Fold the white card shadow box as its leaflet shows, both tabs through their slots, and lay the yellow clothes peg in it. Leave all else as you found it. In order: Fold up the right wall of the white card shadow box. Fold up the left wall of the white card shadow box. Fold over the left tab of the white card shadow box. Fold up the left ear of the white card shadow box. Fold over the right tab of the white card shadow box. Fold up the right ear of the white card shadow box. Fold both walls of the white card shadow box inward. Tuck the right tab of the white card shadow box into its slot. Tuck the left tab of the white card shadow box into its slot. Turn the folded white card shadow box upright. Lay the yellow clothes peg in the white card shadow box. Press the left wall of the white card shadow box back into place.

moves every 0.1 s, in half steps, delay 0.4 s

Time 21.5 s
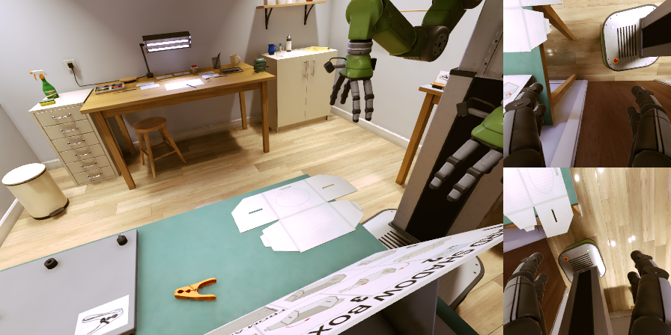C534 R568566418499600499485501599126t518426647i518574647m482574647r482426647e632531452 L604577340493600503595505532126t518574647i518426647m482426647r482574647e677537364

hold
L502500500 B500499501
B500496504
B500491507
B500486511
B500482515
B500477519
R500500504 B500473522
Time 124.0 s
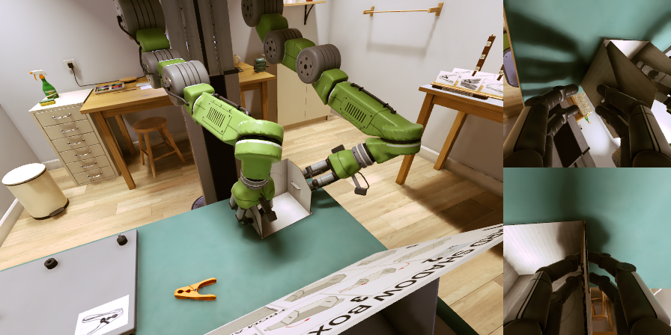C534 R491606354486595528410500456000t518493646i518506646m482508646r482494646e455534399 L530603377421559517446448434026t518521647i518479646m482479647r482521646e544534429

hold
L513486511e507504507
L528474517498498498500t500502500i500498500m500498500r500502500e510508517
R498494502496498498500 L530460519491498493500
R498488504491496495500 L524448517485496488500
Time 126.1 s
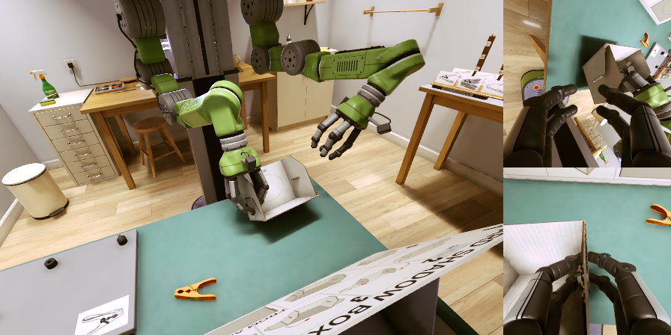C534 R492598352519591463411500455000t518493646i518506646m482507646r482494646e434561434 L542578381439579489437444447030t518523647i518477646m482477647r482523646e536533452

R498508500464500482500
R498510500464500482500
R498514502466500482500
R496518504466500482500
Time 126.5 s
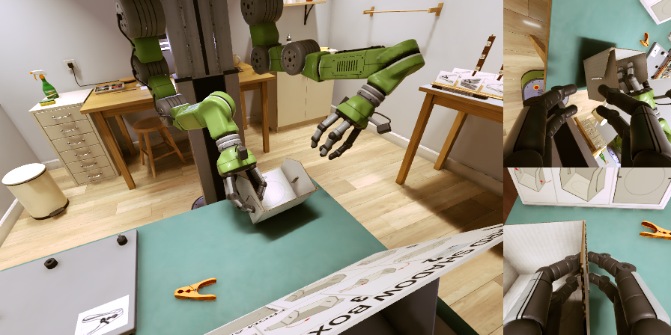C534 R492598351530575441411500455000t518493646i518506646m482507646r482494646e425568446 L542578381439579489437444447030t518523647i518477646m482477647r482523646e536533451

R497518506470500485500
R495518511477500489500
R495512511483500492500
R497508506489500493500
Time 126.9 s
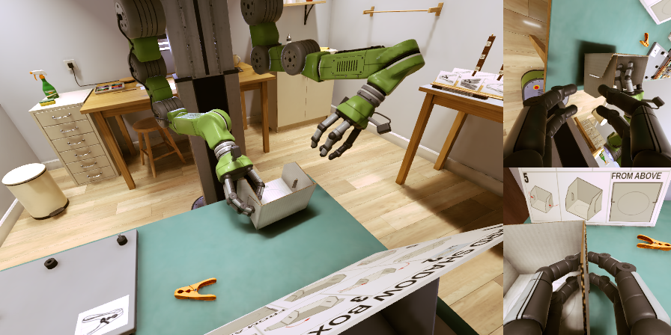C534 R492599351538554425411500455000t518493646i518506646m482507646r482494646e417572455 L542578381439579489436444447030t518523647i518477646m482477647r482523646e536533451

R498504502
R498502502
Rt500519490m500470481
hold
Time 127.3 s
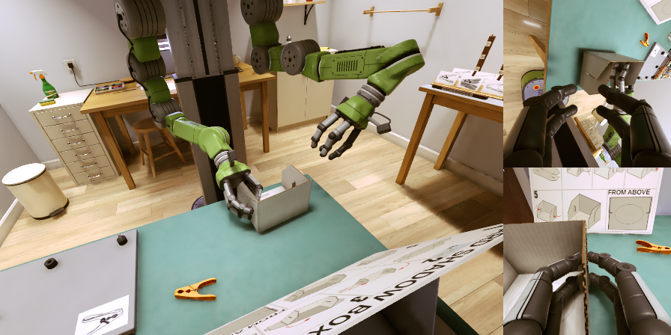C534 R492602352542537417411500455000t519493646i518506646m482507646r482494646e412575460 L542578381439579489436444447030t518523647i518477646m482477647r482523646e536533451

hold
hold
R498500500
L502500500
R500500500
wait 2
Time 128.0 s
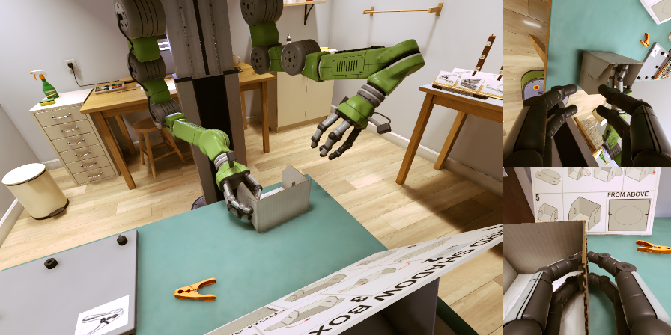C534 R492603352543534416411500455000t518493646i518506646m482507646r482494646e412575460 L542578381439579489436444447030t518523647i518477646m482477647r482523646e536533451

Rt500517491i500472482m500474484r500526485
Rt500507497i500487494m500488495r500511495
Rt500499500i500500501m500500501r500500501
Rt500499500i500501500m500501500r500499500
Rt500499499i500501499m500502499r500499499
Rt500499500i500502499m500502499r500499499
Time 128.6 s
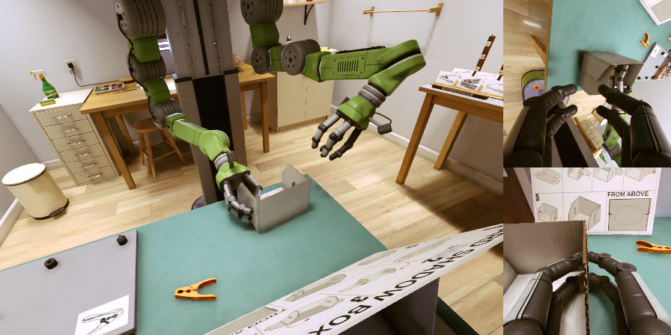C534 R492603352543534416411500455000t518493646i518506646m482507646r482493646e412575460 L542579381439579489436444447030t518523647i518477646m482477647r482523646e536533451

Rt500496499i500504499m500504499r500496499
Rt500489500i500513500m500510500r500488500
Rt500488500i500514500m500512500r500487500
Ri500510500m500509501
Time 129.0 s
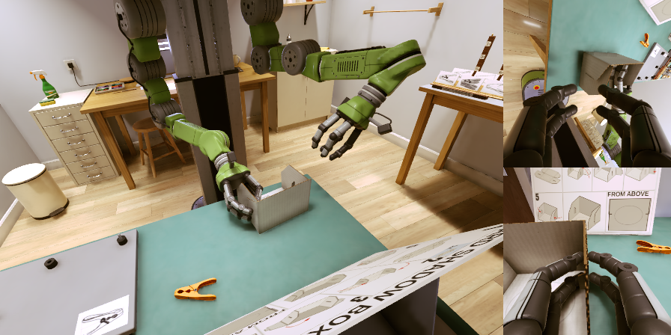C534 R492603352543535416411500455002t518490646i518509647m482510647r482491647e412575460 L542579381439579489436444447030t518523647i518477646m482477647r482523646e536533451

Rm500505501
hold
hold
hold
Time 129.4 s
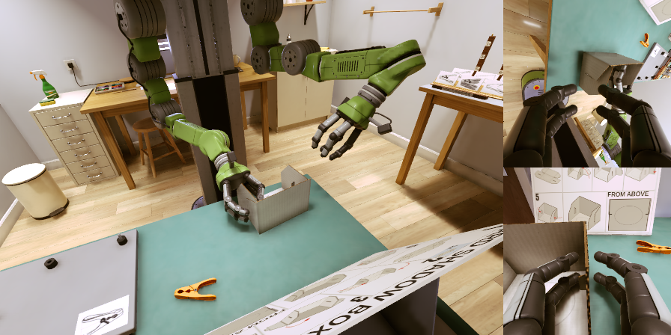C534 R492603352543535416411500455025t518479646i518520646m482519646r482480646e412575460 L542579381439579489436444447030t518523647i518477646m482477647r482523646e536533451

R500498502
R500498504
hold
R499500506
R497496508
R492466515506500503500
R488426521517500508500
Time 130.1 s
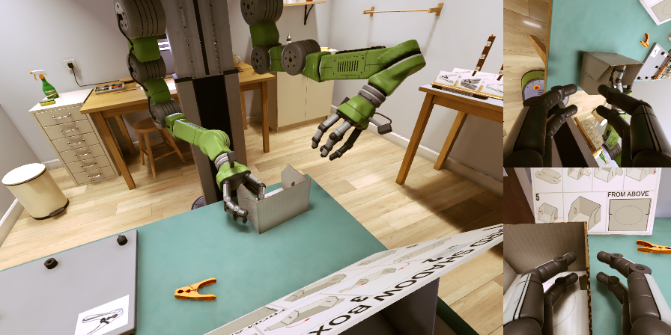C534 R492603352543535416411500455030t518477646i518523646m482522647r482477647e412575460 L542579381439579489436444447030t518523647i518477646m482477647r482523646e536533451

R487404528523500511500
R487400528526498513500t500498500i500502500m500503500r500498500
R476416505522490514500t500492500i500508500m500508500r500492500
R465438476517478512500t500489500i500511500m500512500r500489500e529490473
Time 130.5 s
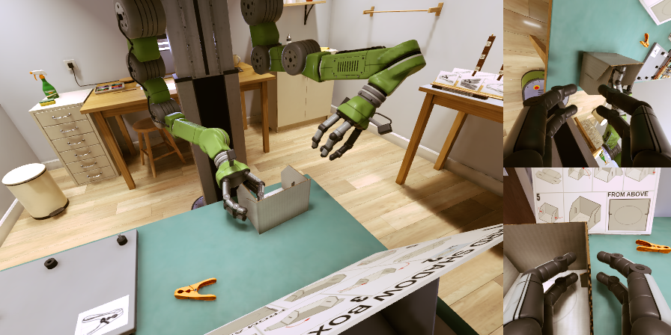C534 R491600354542536417411500455030t518477646i518523646m482522647r482477647e411575461 L542579381439579489436444447030t518523647i518477646m482477647r482523646e536533451

R458466450513470509500e532496460
R456486434507464505500e530496448
R454498429505462506500e525492435
R454500431503462506500i500501500e517490422
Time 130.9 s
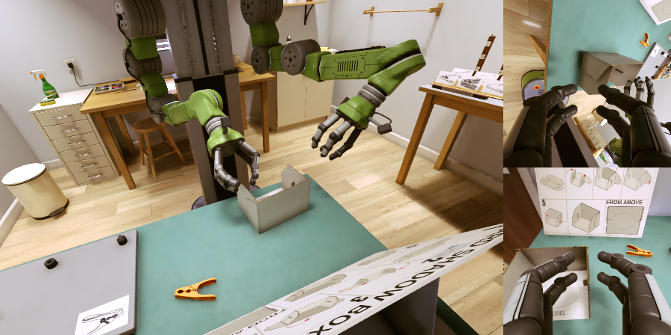C534 R488582358540552425412500452035t518474646i518525646m482525647r482475647e412569460 L542579381439579489436444447030t518523647i518477646m482477647r482523646e536533451

R454500431502462504500e510486408
R454500431504462504500e503478401 Le502502498
R454500431504462504500
R456500431503464506500
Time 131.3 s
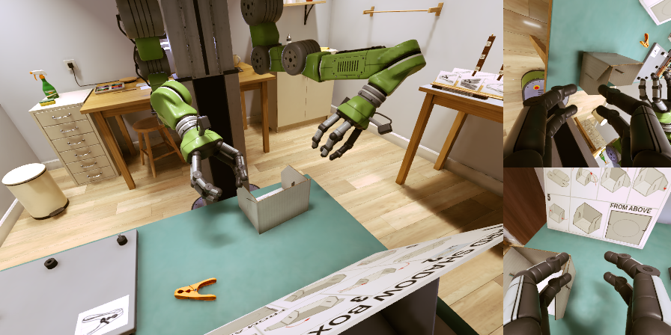C534 R479578346554560440426499432052t518466646i518534646m482534647r482466647e418568450 L542579381439579489436444447030t518523647i518477646m482477647r482523646e536533451

R456500431503464506500 L498500502
R456500431505464506500
R458512432504464504500
R465530436502466504500
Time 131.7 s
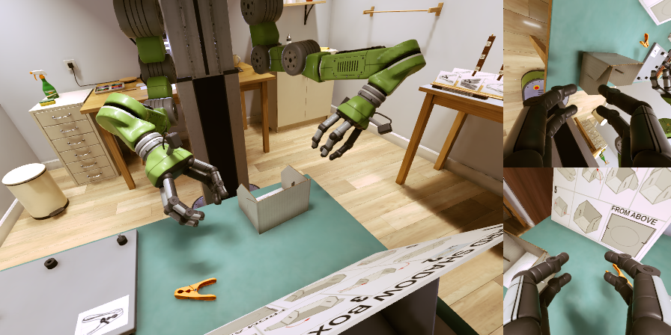C534 R470579331566562459448499414052t518466646i518534646m482535647r482466647e419564430 L542579381439579489436444447030t518523647i518477646m482477647r482523646e536533451

R477552456500476504500
R492566479500490504500
R502568496
R506556501
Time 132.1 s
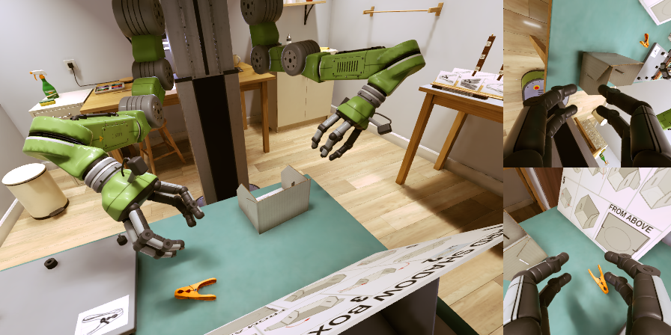C534 R462580317573565480473500404052t518466646i518534646m482535647r482466647e416553406 L542579381439579489436444447030t518523647i518477646m482477647r482523646e536534451

R504536504
hold
R500502502
hold
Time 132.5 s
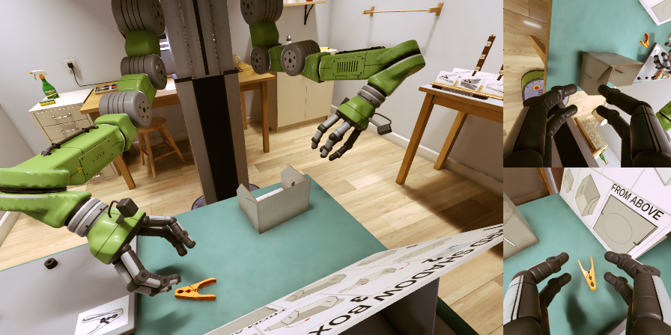C534 R459593310574566489485501401052t518466646i518534646m482535647r482466647e414547395 L542579381439579489436444447030t518523647i518477646m482477647r482523646e536534451

hold
hold
hold
R502496504
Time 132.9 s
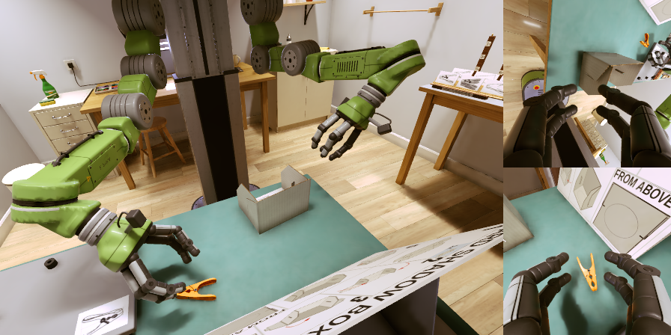C534 R459598310573567488484500401052t518466646i518534646m482535647r482466647e415549395 L542579381439579489436444447030t518523647i518477646m482477647r482523646e536534451

hold
R500496502
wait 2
R504508500e503482490
R508520497e504482485
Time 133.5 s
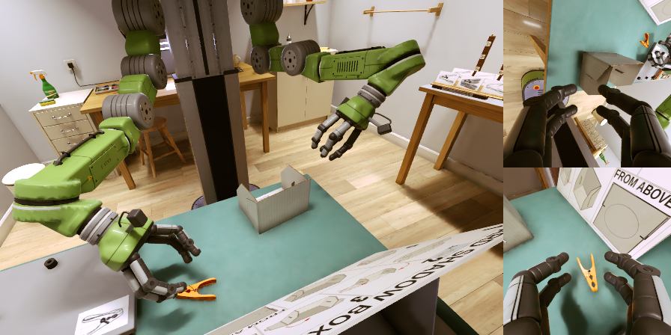C534 R460597310573567488484500401052t518466646i518534646m482535647r482466647e415549395 L542579381439579489436444447030t518523647i518477646m482477647r482523646e536534451

R511528495e506488483 Le502498498
R514536496
R510532497
R506530499
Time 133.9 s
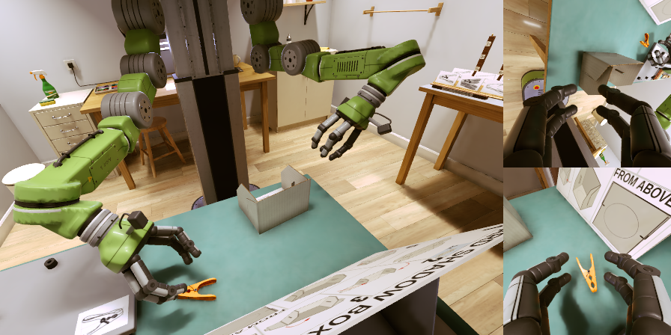C534 R460598310573567488484500401052t518466646i518534646m482535647r482466647e415548394 L542578381439579489436444447030t518523647i518477646m482477647r482523646e536533451

R502524500498500500500
R500518502
R498508504
R498502504
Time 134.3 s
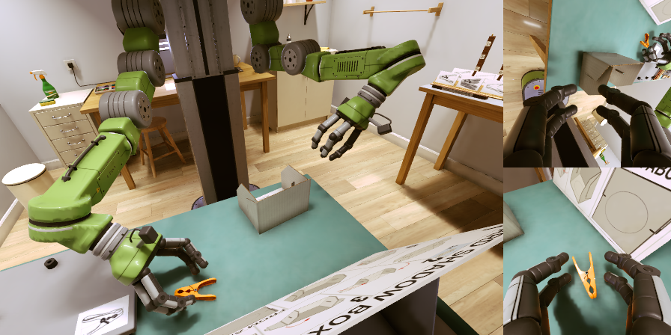C534 R462606308573567489484501401052t518466646i518534646m482535647r482466647e416546392 L542579381439579489436444447030t518523647i518477646m482477647r482523646e536533451

hold
Rt500502500i500498500m500497500r500503500
Rt500504500i500495500m500495500r500505500
hold
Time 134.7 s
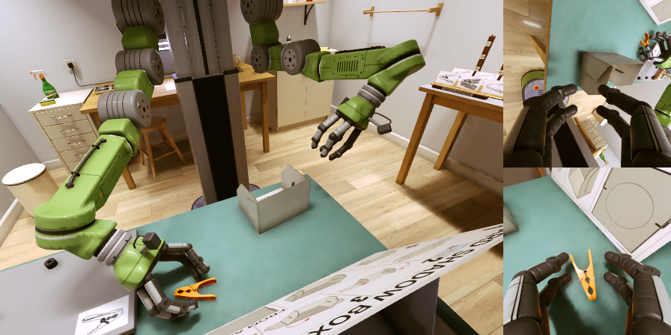C534 R463609308574567488484500401052t518466646i518534646m482534647r482466646e416546390 L542579381439579489436444447030t518523647i518477646m482477647r482523646e536533451

Rt500504500i500495500m500495500r500505500
Rt500504500i500495500m500495500r500505500
Rt500504500i500495500m500495500r500505500
Rt500504500i500495500m500495500r500505500
Rt500504500i500496500m500495500r500505500
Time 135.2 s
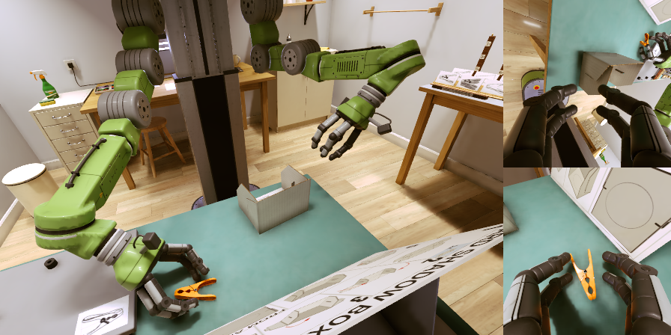C534 R463609308573567488484500401045t518469646i518530646m482532647r482469647e416546390 L542579381439579489436444447030t518523647i518477646m482477647r482523646e536533451

Rt500504500i500496500m500494500r500505500
Rt500504501i500496501m500494500r500505500
Rt500504501i500496501m500494500r500505500
Rt500504500i500495500m500494500r500505500
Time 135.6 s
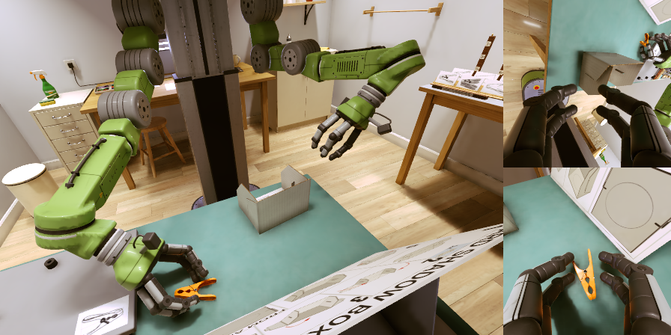C534 R462609308573567488484500401034t518474646i518524646m482528647r482472647e416546390 L542579381439579489436444447030t518523647i518477646m482477647r482523646e536533451

Rt500506500i500494500m500494500r500505500
Rt500506500i500494500m500494500r500505500
Rt500505500i500494500m500493499r500505500
Rt500505500i500494500m500493499r500505500
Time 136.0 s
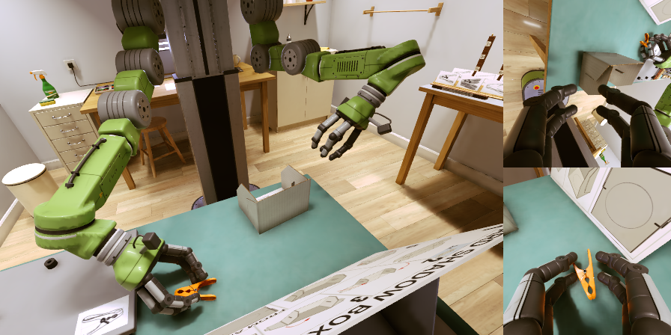C534 R462609308573567488484500401025t518479647i518520647m482523647r482477647e416546390 L542579381439579489436444447030t518523647i518477646m482477647r482523646e536533451

Rt500505500i500494500m500498499r500501500
Rt500505500i500494499
Rt500505500i500494499
Rt500505500i500495500
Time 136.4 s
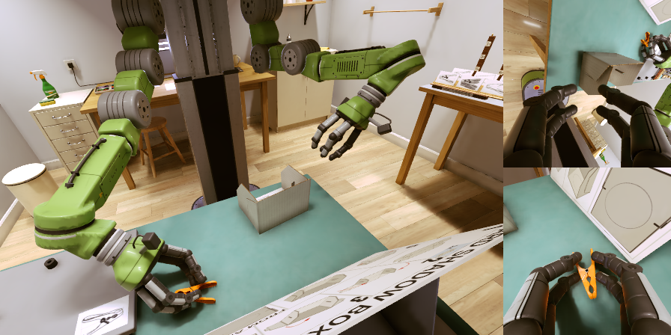C534 R462609308573567488484499401011t518486647i518513647m482520647r482481647e416546390 L542579381439579489436444447030t518523647i518477646m482477647r482523646e536533451

Rt500502499i500497499m500495499r500504499
Rt500506496i500491495m500488496r500511496
Ri500490494m500487496r500512496
Rt500502499i500497498m500494498r500506498
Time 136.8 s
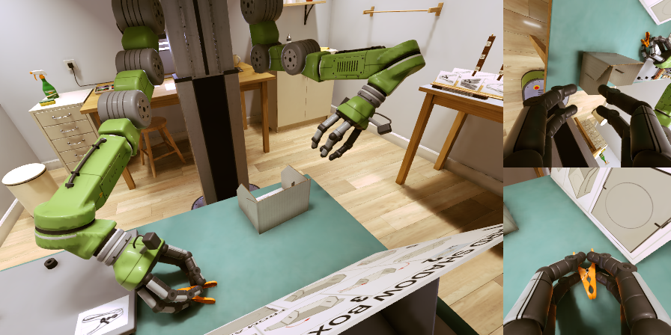C534 R462609308573567488484500401000t518492647i518507647m482520647r482482647e416546390 L542579381439579489436444447030t518523647i518477646m482477647r482523646e536533451

hold
hold
hold
hold
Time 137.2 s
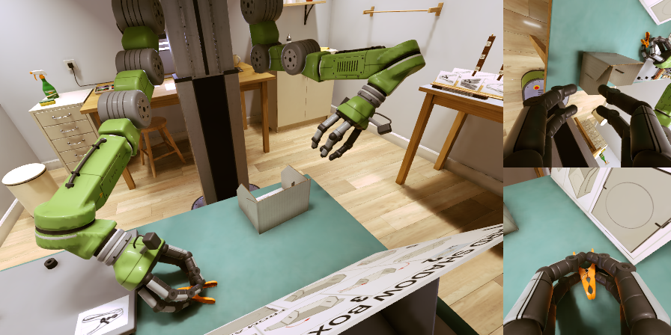C534 R463609308573567488484500401000t518493646i518506646m482519646r482482646e416546390 L542579381439579489436444447030t518523647i518477646m482477647r482523646e536533451

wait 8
R500498504
R500486504
R500468504
R498450502
R500440504
R505434511500504500500
R513434525500510500500
R525442545502518500500e512540567 Le502498496
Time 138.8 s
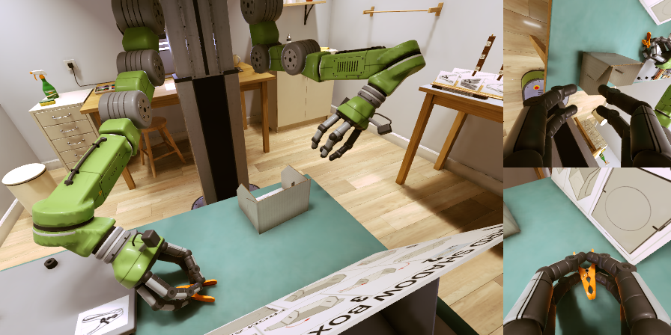C534 R463607308573567488484500401000t518493646i518506646m482519647r482482647e416546391 L542579381439579489436444447030t518523647i518477646m482477647r482523646e536533451

R535450564502526498500
R543458576500532498500
R545460579500534498500
R545462579500536498500
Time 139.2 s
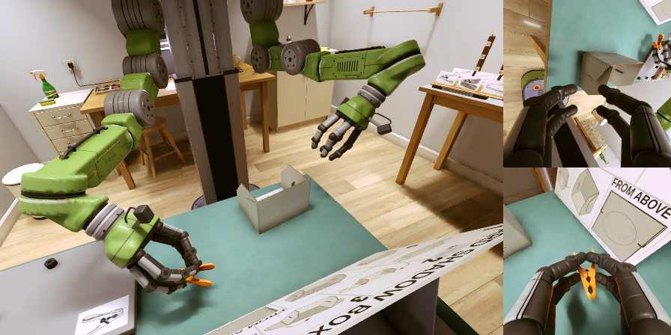C534 R464593310572567485480500402000t518493646i518506646m482519647r482482647e417548397 L542579381439579489436444447030t518523647i518477646m482477647r482523646e536533451

R545464577502536500500
R545464577502534500500
R545462575500534498500
R538468568500530498500
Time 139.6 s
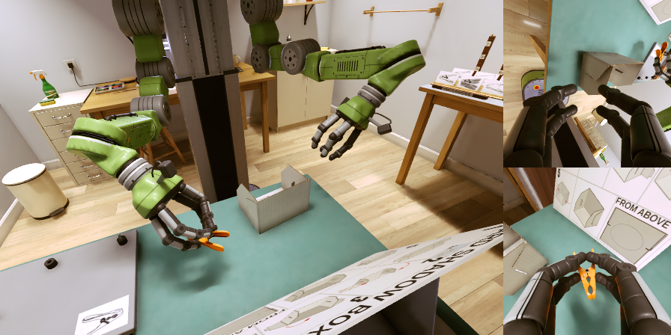C534 R472584324568567470459500409000t518493646i518506646m482519647r482482647e420558419 L542579381439579489436444447030t518523647i518477646m482477647r482523646e536533451

R528474553500522498500
R516484530500512500500
hold
R500500502
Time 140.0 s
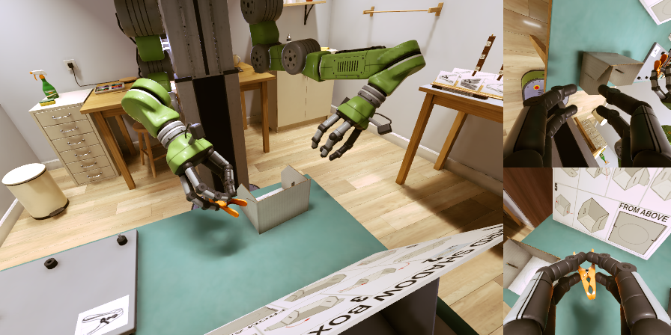C534 R481576340557567453437500423000t518493646i518506646m482519647r482482647e422562438 L542579381439579489436444447030t518523647i518477646m482477647r482523646e536533451

hold
hold
hold
R498500502
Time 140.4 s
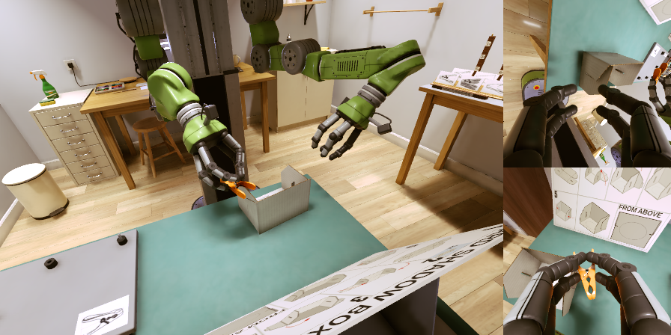C534 R484573347552567447429500430000t518493646i518506646m482519647r482482647e422562444 L542579381439579489436444447030t518523647i518477646m482477647r482523646e536533451

hold
hold
R498500502
hold
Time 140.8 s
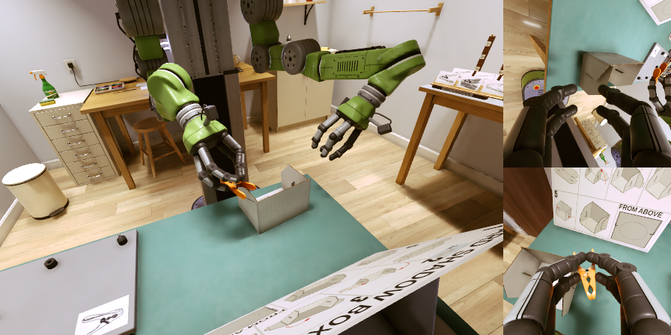C534 R484573347552567447429500430000t518493646i518506646m482519647r482482647e422562444 L542579381439579489436444447030t518523647i518477646m482477647r482523646e536533451

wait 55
R516500520500502500500
R535502540
R551502557500502500500
R560504566500502500500
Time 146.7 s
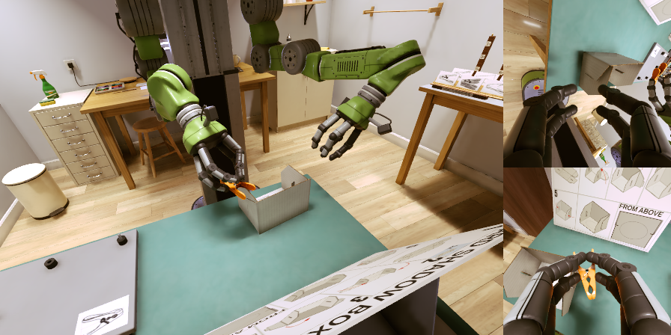C534 R484573347552567447429500430000t518493646i518506646m482519647r482482647e422562444 L542579381439579489436444447030t518523647i518477646m482477647r482523646e536533451

R562508569
R560518566500502498500
R550540549
R538564532
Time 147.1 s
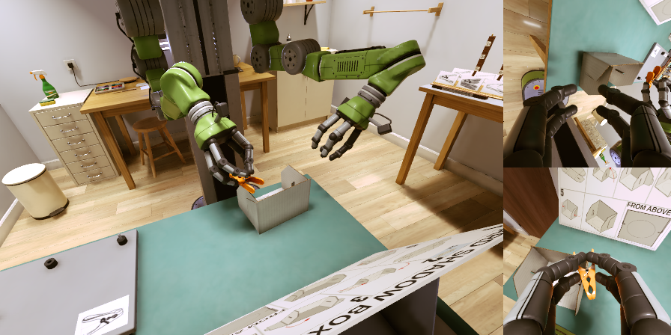C534 R491574354551567447428500431000t518493646i518506646m482519647r482482647e421562448 L542579381439579489436444447030t518523647i518477646m482477647r482523646e536533451

R524578513500500500500
R512582503
R508584497
R506580497
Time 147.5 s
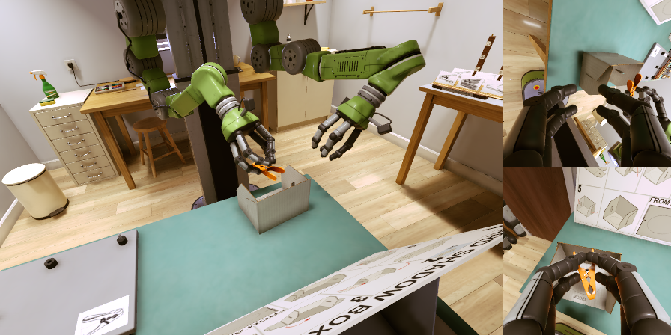C534 R503578367551567446427500432000t518493646i518506646m482519647r482482647e420563452 L542579381439579489436444447030t518523647i518477646m482477647r482523646e536533451

R504566498
R500550500
R498536502
R498524502
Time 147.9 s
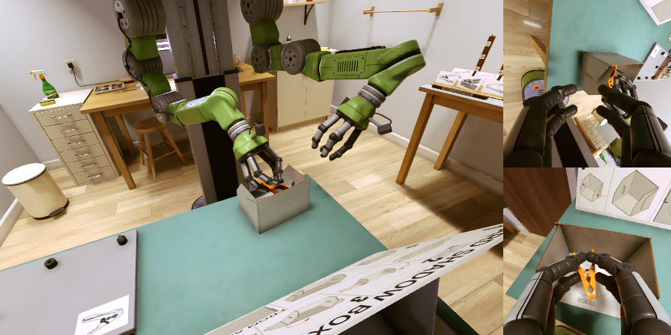C534 R507596368550567446427500432000t518493646i518506646m482519647r482482647e419567453 L542579381439579489436444447030t518523647i518477646m482477647r482523646e536533451

R498512500
hold
hold
hold
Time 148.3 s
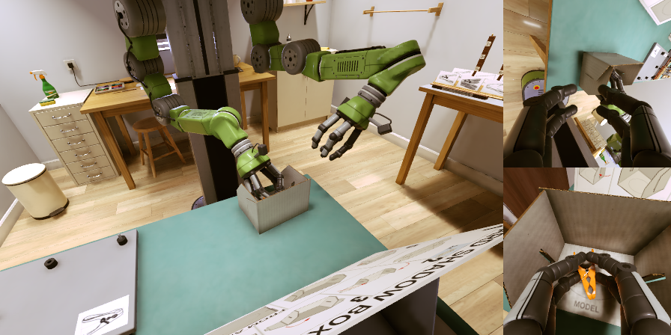C534 R508607367550567446427500432000t518493646i518506646m482519647r482482647e419569453 L542579381439579489436444447030t518523647i518477646m482477647r482523646e536533451

hold
hold
hold
hold
hold
